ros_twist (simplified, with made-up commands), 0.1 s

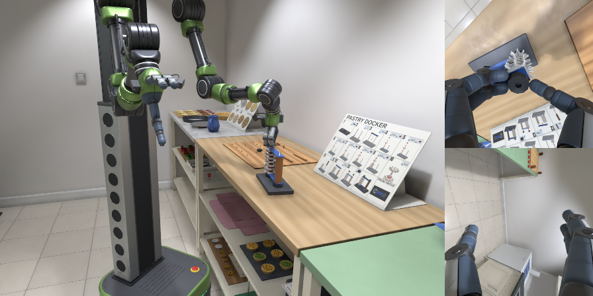R 533 -537 375, 74 -50 -45, 37 -25 89, 126, tips 0 -75 146, 12 74 147, -12 74 147. L 551 118 153, 0 0 -100, -9 100 0, 28, tips 0 23 129, 12 -22 131, -12 -22 131. Base. Camera 966 -1069 482, -46 85 -26, 88 48 1

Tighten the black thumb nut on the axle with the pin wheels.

right_twist: {linear: {x: 0.000, y: 0.000, z: 0.000}, angular: {x: 0.00, y: 0.00, z: 0.00}}
right_gripper: {position: 0.126}
right_thumb: {thumb_x: 0.000, thumb_y: 0.000, thumb_z: 0.000}
right_index: {index_x: 0.000, index_y: 0.000, index_z: 0.000}
right_middle: {middle_x: 0.000, middle_y: 0.000, middle_z: 0.000}
left_twist: {linear: {x: 0.001, y: -0.003, z: -0.005}, angular: {x: 0.00, y: 0.00, z: -2.00}}
left_gripper: {position: 0.019}
left_thumb: {thumb_x: 0.000, thumb_y: -0.025, thumb_z: 0.000}
left_index: {index_x: 0.000, index_y: 0.025, index_z: 0.000}
left_middle: {middle_x: 0.000, middle_y: 0.030, middle_z: -0.005}
cmd_vel: {linear: {x: 0.000, y: 0.000}, angular: {z: 0.00}}
